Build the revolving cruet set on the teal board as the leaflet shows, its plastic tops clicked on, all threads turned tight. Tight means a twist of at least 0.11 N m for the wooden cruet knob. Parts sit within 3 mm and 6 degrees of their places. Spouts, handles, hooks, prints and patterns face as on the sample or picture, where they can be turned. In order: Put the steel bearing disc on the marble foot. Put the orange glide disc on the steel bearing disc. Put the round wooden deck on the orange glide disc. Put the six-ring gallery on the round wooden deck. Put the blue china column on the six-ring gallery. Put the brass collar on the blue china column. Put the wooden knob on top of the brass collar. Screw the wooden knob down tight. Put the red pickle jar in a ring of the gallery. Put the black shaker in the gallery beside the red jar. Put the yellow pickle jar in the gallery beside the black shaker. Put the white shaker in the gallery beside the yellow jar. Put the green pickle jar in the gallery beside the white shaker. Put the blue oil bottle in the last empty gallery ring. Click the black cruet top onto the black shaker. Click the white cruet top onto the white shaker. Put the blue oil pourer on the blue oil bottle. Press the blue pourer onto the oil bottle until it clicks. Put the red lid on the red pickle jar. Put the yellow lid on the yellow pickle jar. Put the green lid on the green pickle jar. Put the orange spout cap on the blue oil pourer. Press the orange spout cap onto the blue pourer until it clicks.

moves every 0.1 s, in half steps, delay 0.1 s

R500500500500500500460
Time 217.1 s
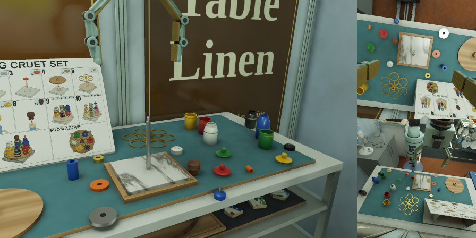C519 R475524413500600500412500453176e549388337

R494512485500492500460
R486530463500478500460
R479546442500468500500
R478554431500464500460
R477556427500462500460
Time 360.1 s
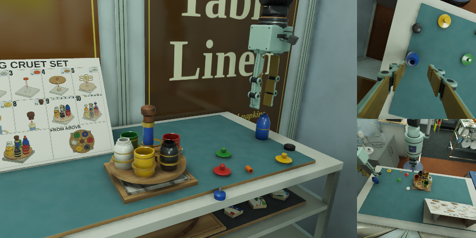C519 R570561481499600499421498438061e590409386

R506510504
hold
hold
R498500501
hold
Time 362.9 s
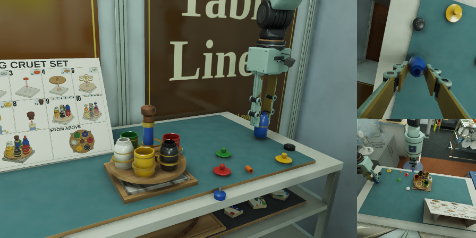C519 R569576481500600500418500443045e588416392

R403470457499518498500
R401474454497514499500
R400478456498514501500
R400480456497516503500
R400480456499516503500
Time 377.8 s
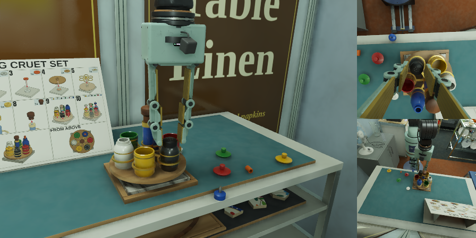C519 R493560402500600500405500469044e548391342

R534418529500526500500
R557448549500532500500
R569480564499532498500
R557520580497534499500
R530548587499534498507
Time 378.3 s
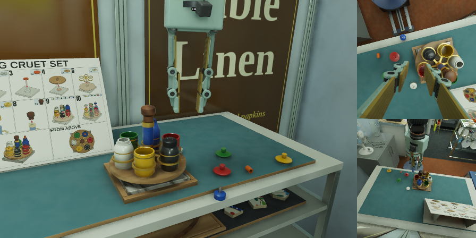C519 R506547414499600500400499495044e560385343

R501568587501530497500
R483578582501524497500
R474584579504522498500
R471584578504520500500
R469584575504522500500
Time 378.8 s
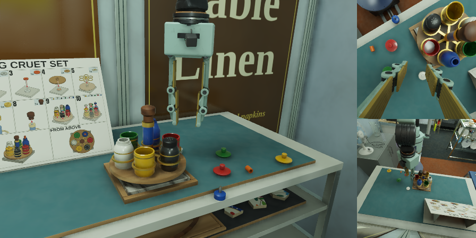C519 R502566435500600498402501518050e551403363

R471584569504524500500
R477572552505526502500
R486552532505524502500
R494528516505516502500
R496514506
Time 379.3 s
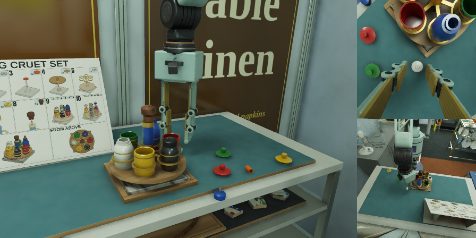C519 R498580446501600498407501536051e545416375

R500506500
hold
hold
hold
R500520500
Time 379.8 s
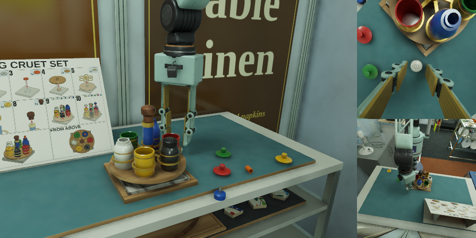C519 R498582447500600500407500537050e545416375

R500540500
R501546502
R501530502
R500512500
R499506498
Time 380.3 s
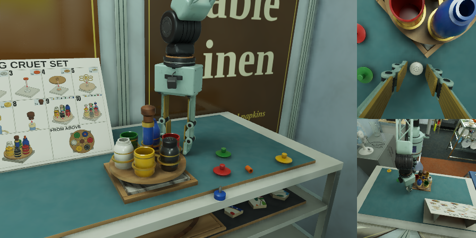C519 R498589447500600500407500537050e543420378

hold
R500500500500500500478
hold
hold
hold
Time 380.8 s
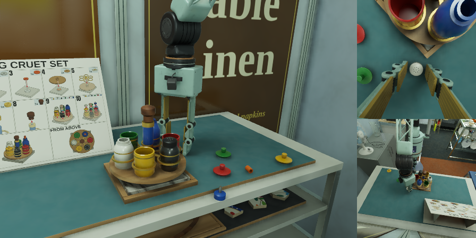C519 R498590447500600500407500537044e543421378

hold
hold
hold
R500500500500500500493
R500500500500500500504
hold
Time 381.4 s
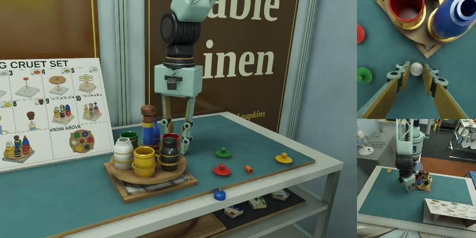C519 R498590447500600500407500537033e543421378

hold
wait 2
R500466500
R500432500
R498400496
R495394493
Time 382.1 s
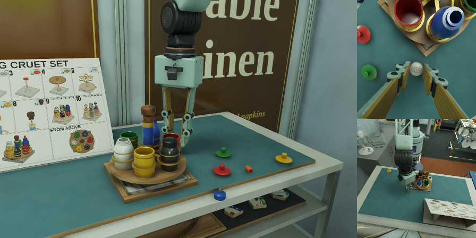C519 R498580447500600501407499537033e545417375

R489390485
R482392475
R471400463
R463408451
R453420438
